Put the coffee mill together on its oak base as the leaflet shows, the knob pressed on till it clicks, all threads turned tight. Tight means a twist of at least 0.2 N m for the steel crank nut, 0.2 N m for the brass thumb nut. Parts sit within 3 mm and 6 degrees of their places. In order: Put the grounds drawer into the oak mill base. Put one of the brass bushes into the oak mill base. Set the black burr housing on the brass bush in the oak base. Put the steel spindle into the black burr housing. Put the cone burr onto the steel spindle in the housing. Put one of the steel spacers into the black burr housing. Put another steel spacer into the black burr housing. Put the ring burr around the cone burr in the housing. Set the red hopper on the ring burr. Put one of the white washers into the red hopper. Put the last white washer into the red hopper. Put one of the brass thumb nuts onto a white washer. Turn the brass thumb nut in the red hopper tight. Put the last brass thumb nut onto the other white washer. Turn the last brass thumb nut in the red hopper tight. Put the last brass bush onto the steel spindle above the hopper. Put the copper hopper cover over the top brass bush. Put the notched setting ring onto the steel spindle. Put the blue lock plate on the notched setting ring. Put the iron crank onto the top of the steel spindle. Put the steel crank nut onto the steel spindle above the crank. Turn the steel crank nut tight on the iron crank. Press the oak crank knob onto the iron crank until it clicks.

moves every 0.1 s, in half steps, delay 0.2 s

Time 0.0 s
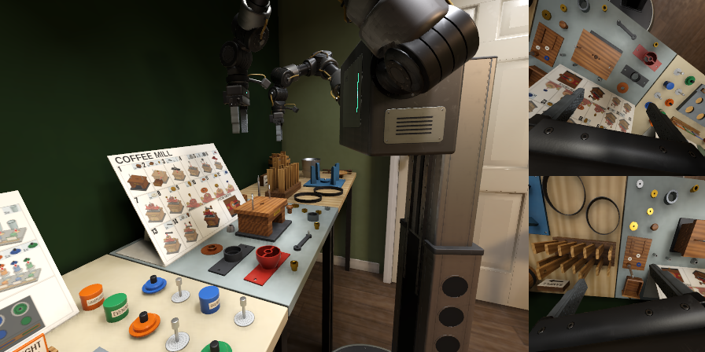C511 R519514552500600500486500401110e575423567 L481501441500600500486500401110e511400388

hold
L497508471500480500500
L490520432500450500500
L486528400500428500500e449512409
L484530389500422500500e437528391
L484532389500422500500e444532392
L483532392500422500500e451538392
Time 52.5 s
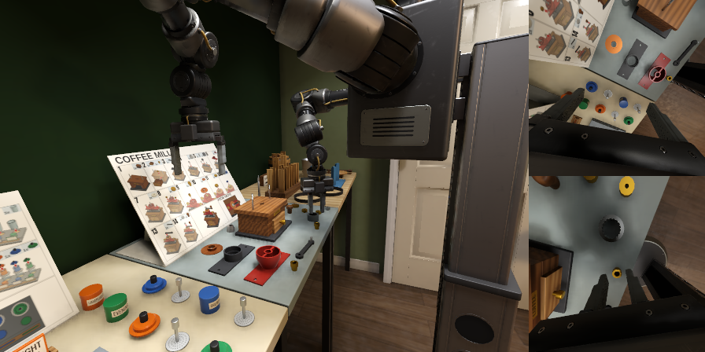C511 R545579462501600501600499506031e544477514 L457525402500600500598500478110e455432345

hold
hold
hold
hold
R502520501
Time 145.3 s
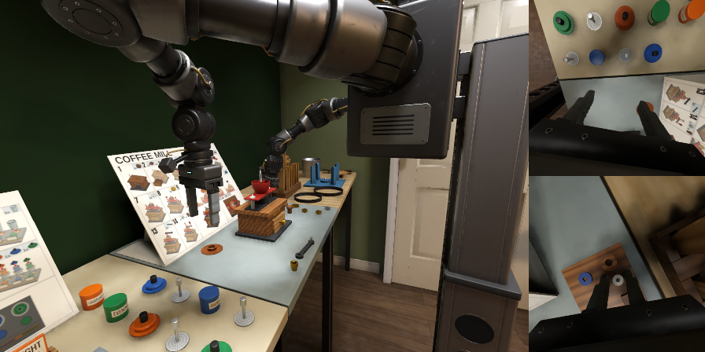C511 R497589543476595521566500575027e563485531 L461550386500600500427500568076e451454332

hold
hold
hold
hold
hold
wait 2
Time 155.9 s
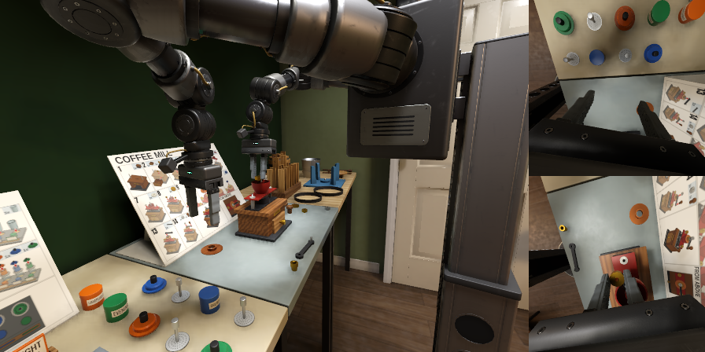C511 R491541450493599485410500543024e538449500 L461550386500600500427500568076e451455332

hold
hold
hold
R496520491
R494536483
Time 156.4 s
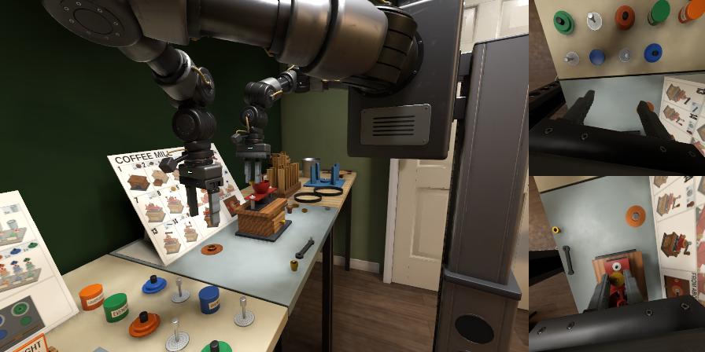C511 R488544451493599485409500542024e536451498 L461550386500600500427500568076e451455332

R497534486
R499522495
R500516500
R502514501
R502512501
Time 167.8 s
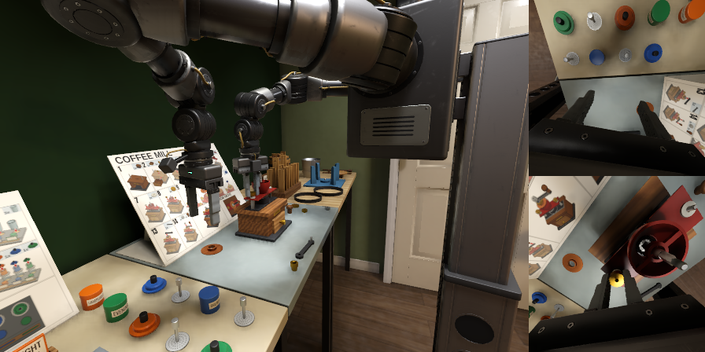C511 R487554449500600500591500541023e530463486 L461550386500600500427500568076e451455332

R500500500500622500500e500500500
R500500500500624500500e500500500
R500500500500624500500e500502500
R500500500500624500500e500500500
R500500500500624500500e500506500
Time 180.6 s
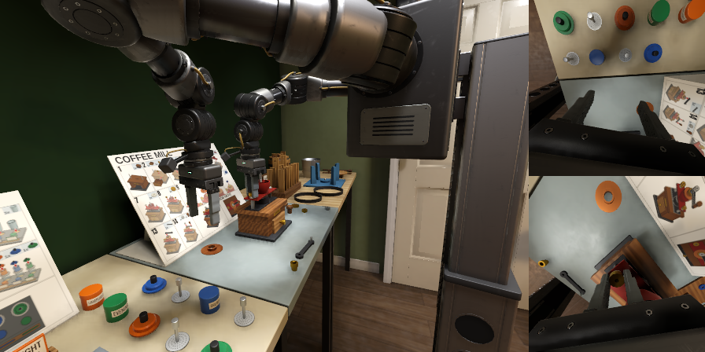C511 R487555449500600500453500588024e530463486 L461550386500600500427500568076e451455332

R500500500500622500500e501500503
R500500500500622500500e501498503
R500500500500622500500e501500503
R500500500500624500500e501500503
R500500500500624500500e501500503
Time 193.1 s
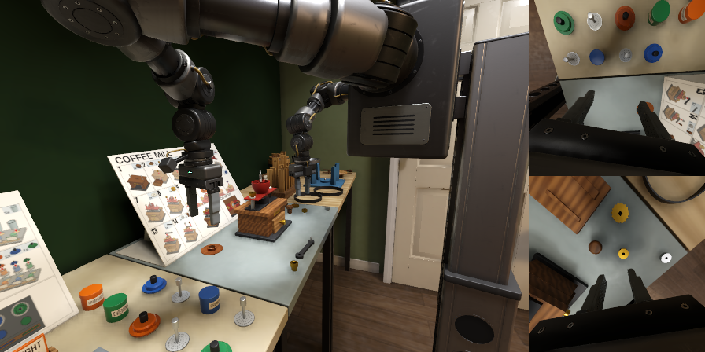C511 R540572501500600500585500553038e570464538 L461550386500600500427500568076e451454332

R500546504
R501520498
R501504498
hold
hold
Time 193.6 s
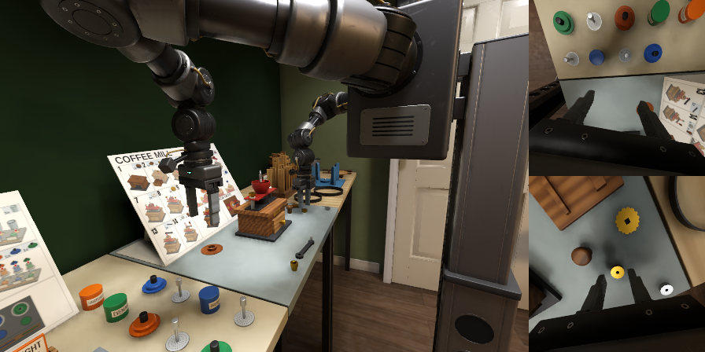C511 R541585505501600500573500569038e574477540 L461550386500600500427500568076e451455332

R501518503e504520500
R501536503e512542503
R502534501e509538501
R500518500e504524498
R500506500e501508498
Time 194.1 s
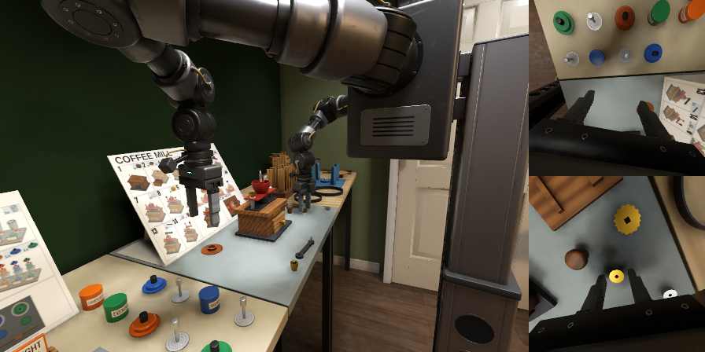C511 R542590505501600500573500569038e575481540 L461550386500600500427500568076e451455332

R500502500
hold
R498500499500500500477
hold
hold
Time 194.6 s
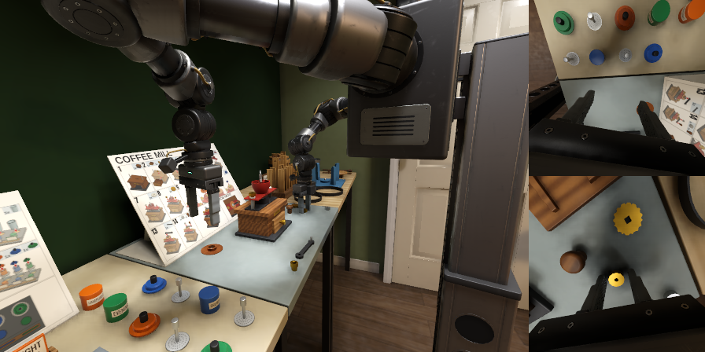C511 R542592505500600500573500569038e575484540 L461550386500600500427500568076e451455332

hold
hold
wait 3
R502470501
R498442499500496500500
R480434486500468500500
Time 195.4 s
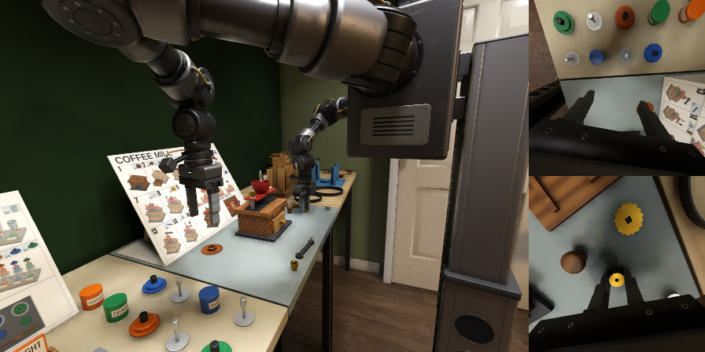C511 R541592505501600500573500569024e575484539 L461550386500600500427500568076e451455332

R463442473500436500500
R452444467500420500500
R449444468500418500500e449446468
R449444468500418500500e452444467
R451444469500418500500e454444463
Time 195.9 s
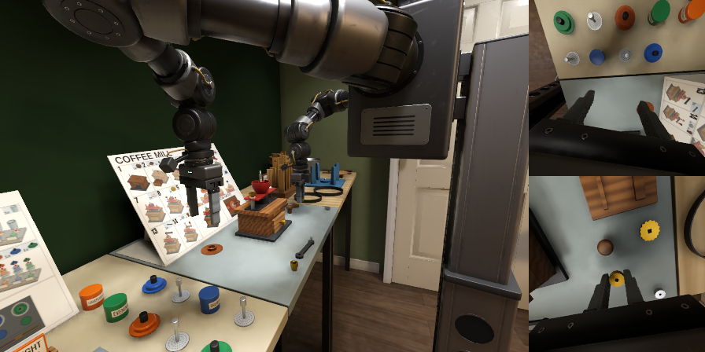C511 R535577501500600500542500591024e570473538 L461550386500600500427500568076e451455332

R452444467500418500500
R452446467500418500500
R451446469500418500500
R451444469500418500500
R451446469500418500500
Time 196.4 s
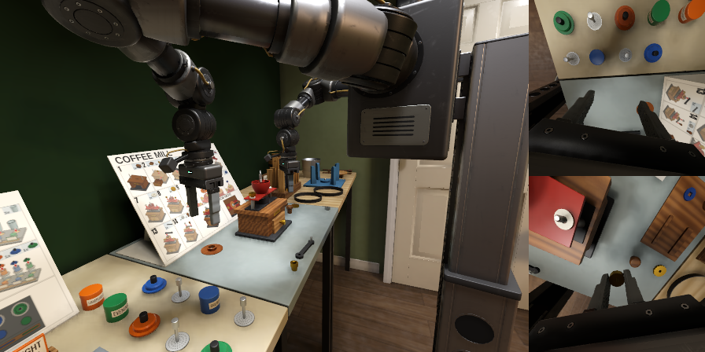C511 R522562493500600500470500595024e558459528 L461550386500600500427500568076e451455332

R451444469500416500500
R452446467500418500500e473448451
R452450467499424502500e473450447
R458466473499450502500e478470459
R470484480
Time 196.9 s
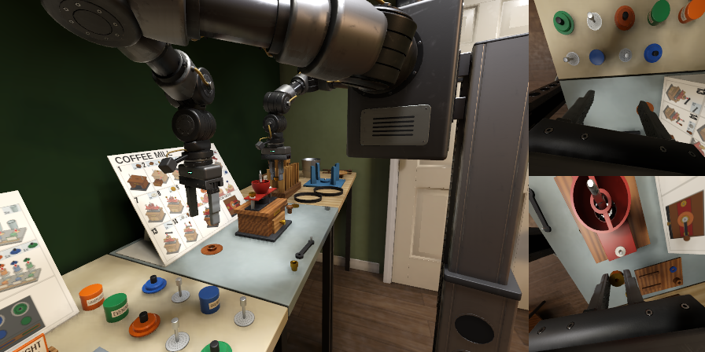C511 R509548485500600500413500550024e550446517 L461550386500600500427500568076e451455332

R483494490
R495500497500500500500
R501500503
hold
hold
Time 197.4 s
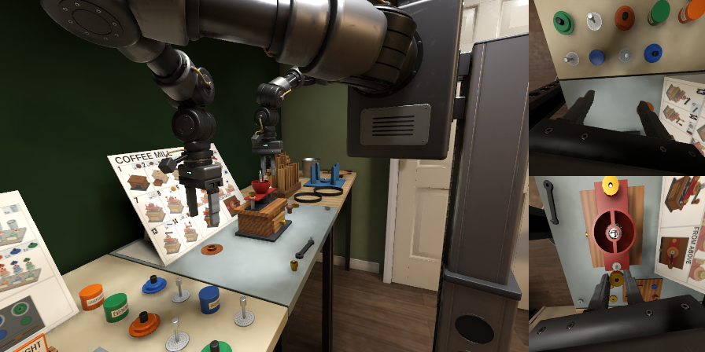C511 R502543480500600500404500529024e547442510 L461550386500600500427500568076e451455332

hold
R500514500
R500530500
R501540498
R501536498
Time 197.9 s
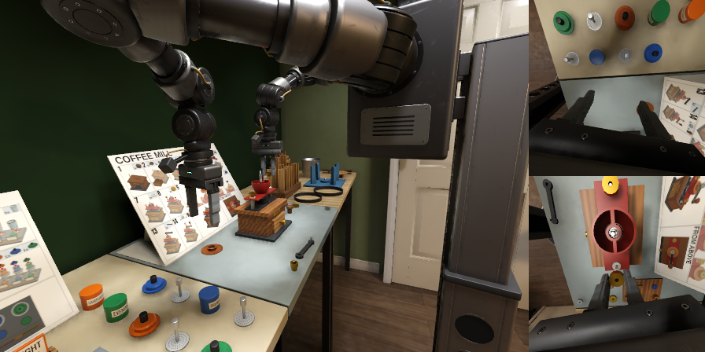C511 R502544480500600500404499529024e546443511 L461550386500600500427500568076e451455332

R500528500
R500518500
R500512500
R500510500
hold
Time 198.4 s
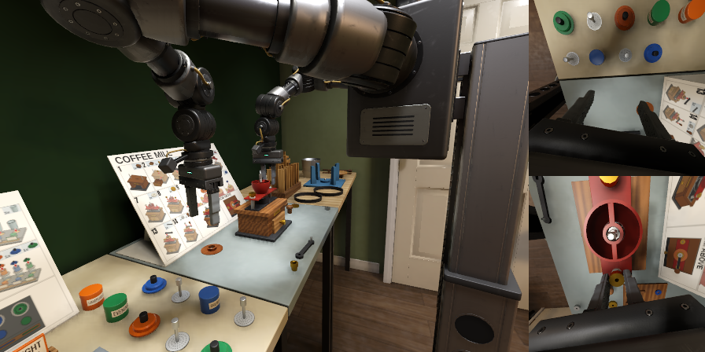C511 R502553480500600500404500529024e544449510 L461550386500600500427500568076e451455332

R500502500
hold
hold
R500502500500548500500
R500502500500596500500
R500502500500618500500
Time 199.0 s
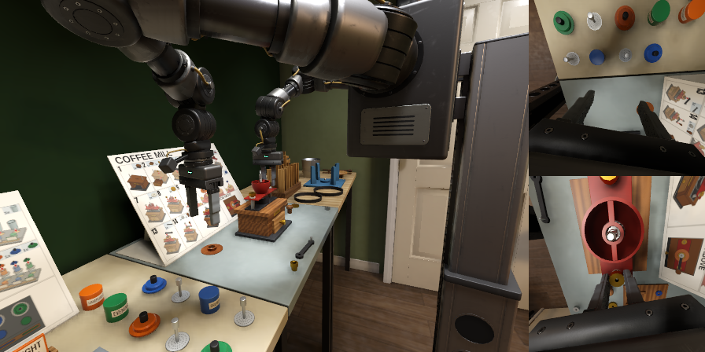C511 R502554480500600500405500533024e544450510 L461550386500600500427500568076e451455332

R500502500500622500500
R500502500500624500500e503528511
R500502500498622499500
R500502500498622499500
R500502500500622500500e504524509
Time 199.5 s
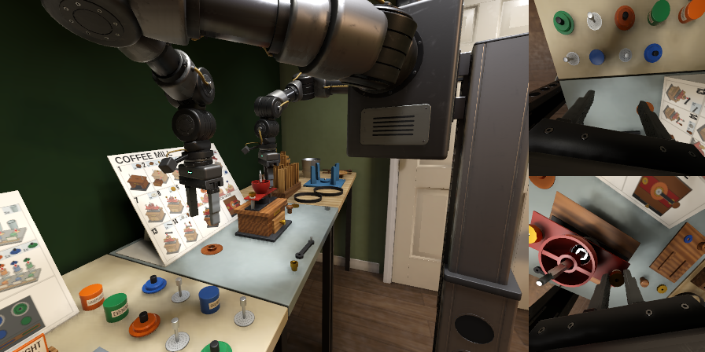C511 R502554480500600500482500598024e545456514 L461550386500600500427500568076e451455332

R500502500500622500500e502502504
R500502500500622500500
R500502500500624500500e500496500
R502502501500620500500
R502502501500622500500e500498500
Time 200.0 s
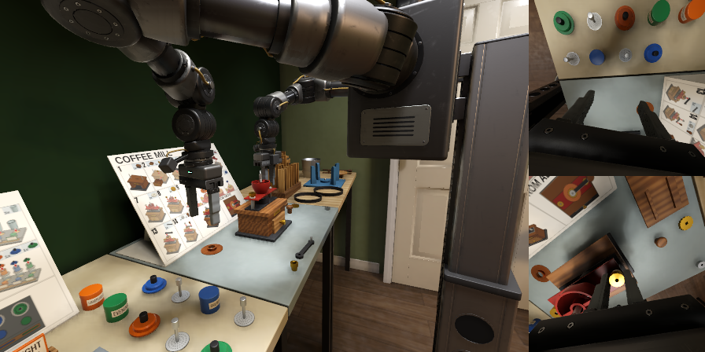C511 R502554480500600500579500561024e546460515 L461550386500600500427500568076e451455332

R502502501500622500500e502500504
R502502501500622500500e500502500
R502502501500622500500e500502500
R502502501500620500500e500500500
R502502501500622500500e500500500
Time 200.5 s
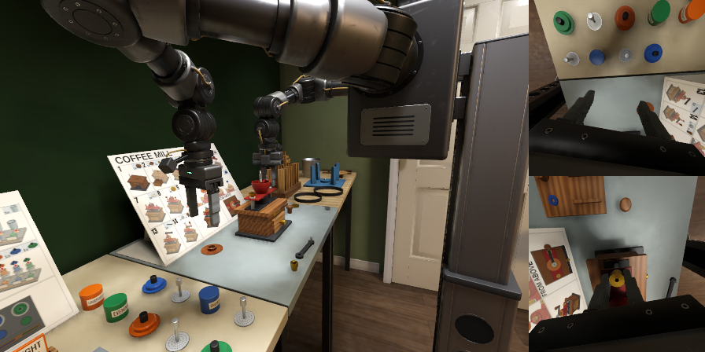C511 R503554480500600500591500458024e546460515 L461550386500600500427500568076e451455332

R502502501500622500500e500504500
R502502501500620500500e499496497
R500502500500622500500
R501502498500616500500
R500502500500574500500
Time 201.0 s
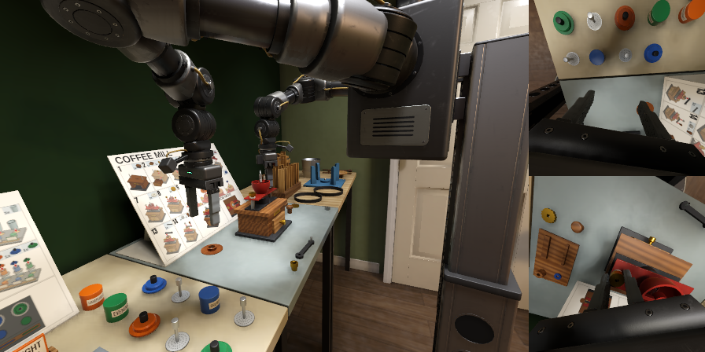C511 R503554480500600500505500400024e546460515 L461550386500600500427500568076e451455332

R502502501500528500500
hold
hold
R502502501500500500500
hold
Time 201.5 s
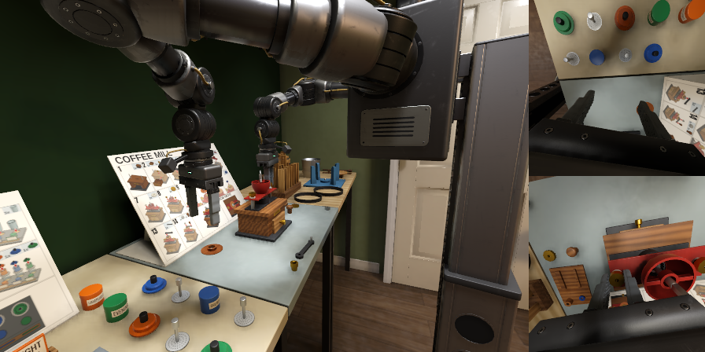C511 R503554480500600500462500408024e546463516 L461550386500600500427500568076e451455332

R502502501500500500510
R502502501500500500508
hold
R500500500
R500500500500472500500e498488496
R498500499500426500500
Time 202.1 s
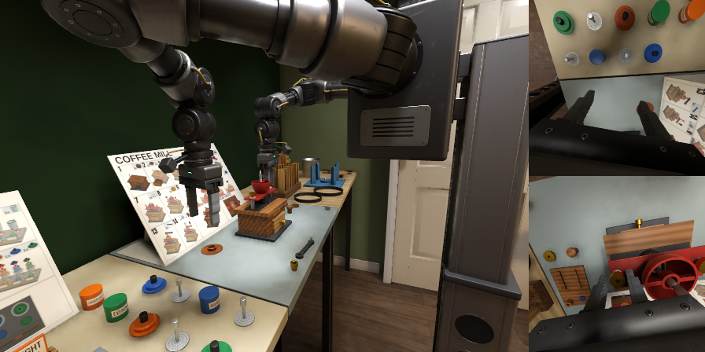C511 R503554480500600500461500408032e546463516 L461550386500600500427500568076e451455332

R498500499500392500500
R500500500500378500500e495472488
R500498500500378500500
R500498500500376500500
R500498500500378500500e497470489
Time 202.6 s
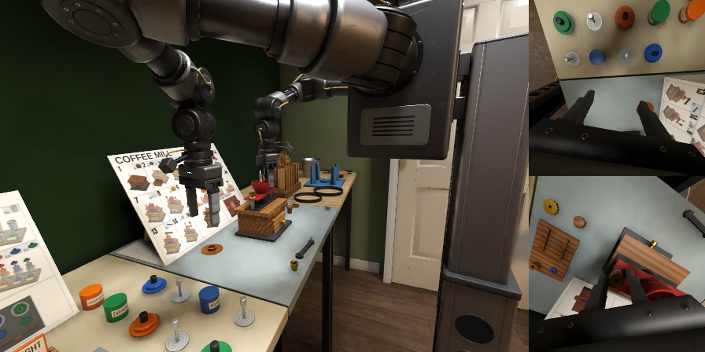C511 R503554480500600500538500407032e545459515 L461550386500600500427500568076e451455332

R502500501500376500500
R502500501500378500500
R500500500500378500500e496472484
R500500500500378500500
R500500500500378500500
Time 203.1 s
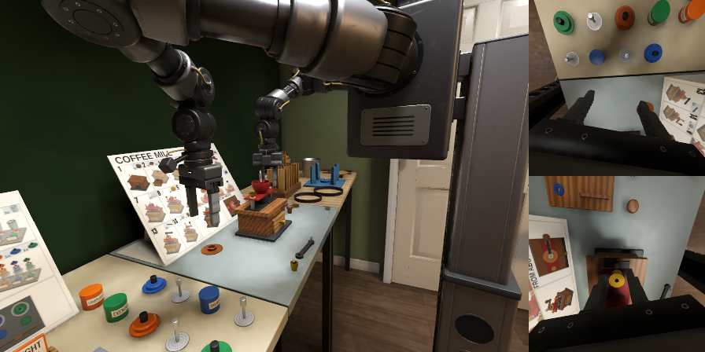C511 R503554480500600500600500492032e544452511 L461550386500600500427500568076e451455332

R502500501500376500500e500484493
R502498501499378502500e501494498
R500498500499378502500e500500500
R500500500500376500500e501504503
R500500500500376500500
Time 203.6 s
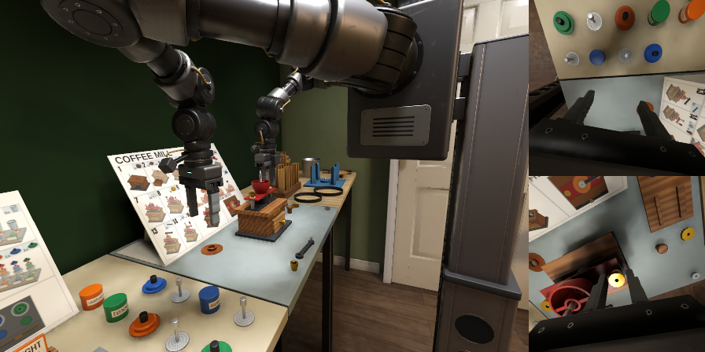C511 R503554480500600500552500586032e543447508 L461550386500600500427500568076e451455332

R500500500500378500500e500500500
R500498500500378500500
R500500500500378500500e501504505
R500500500500378500500
R502502501500378500500e501504503
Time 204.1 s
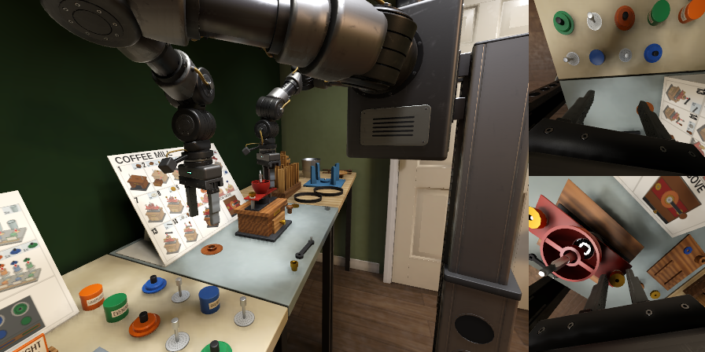C511 R502554480500600500446500584032e543446507 L461550386500600500427500568076e451455332

R502500501500376500500
R500500500500378500500e502502504
R500498500500378500500
R500500500500376500500
R500500500500404500483
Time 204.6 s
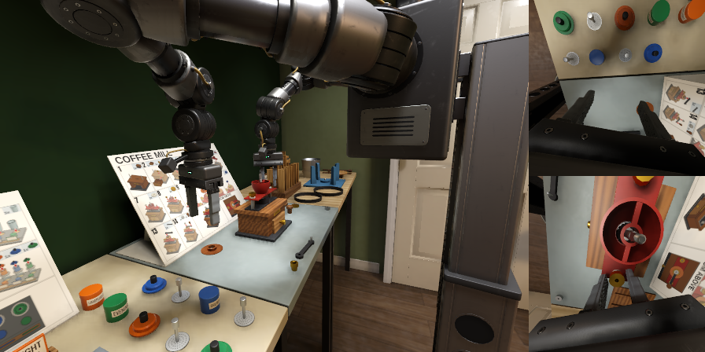C511 R502554480500600500401500490032e543446507 L461550386500600500427500568076e451455332

R501500498498450499500
R500498500498486499500
hold
hold
hold
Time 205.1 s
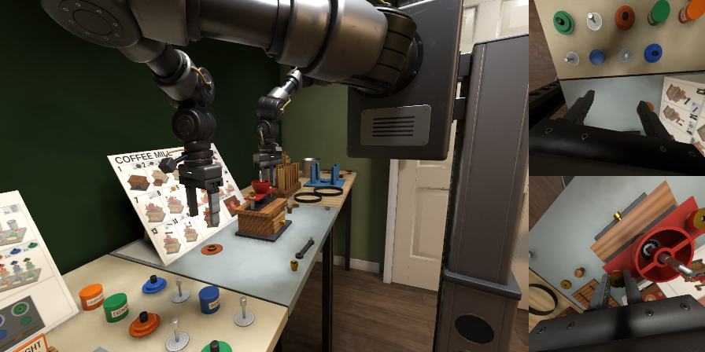C511 R503554480500600500421500439023e543444505 L461550386500600500427500568076e451455332

R500500500502528501490
R500500500502574501500
R500500500500608500500
R500500500500622500500
R500500500500624500500
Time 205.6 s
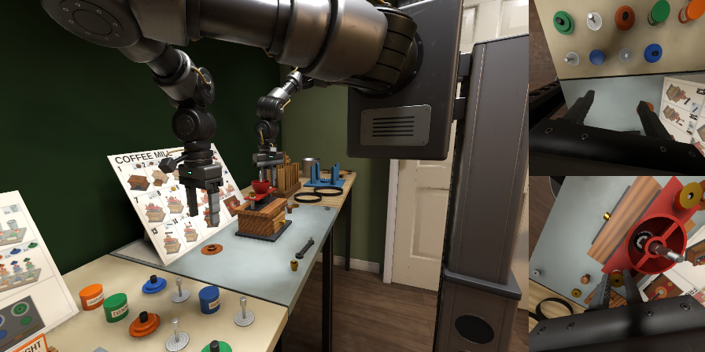C511 R502554480500600500405500468023e543445507 L461550386500600500427500568076e451455332

R500500500500622500500
R500500500500622500500e503524514
R500500500500622500500
R500500500500624500500
R500500500500624500500
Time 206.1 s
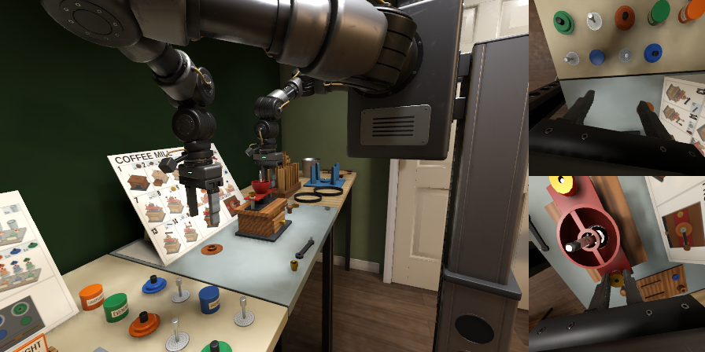C511 R502554480500600500429500571023e544453512 L461550386500600500427500568076e451455332

R500500500500624500500
R500500500500622500500e504522509
R500500500500624500500
R500500500500624500500e502502504
R500500500500624500500
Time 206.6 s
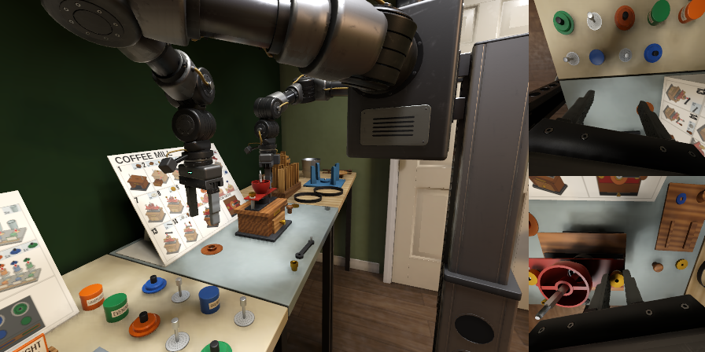C511 R502554480500600500532500595023e546460515 L461550386500600500427500568076e451455332

R500500500500622500500e498496496
R500500500500622500500
R500500500500622500500e500496500
R500500500500622500500e500498500
R500500500500624500500e499490497
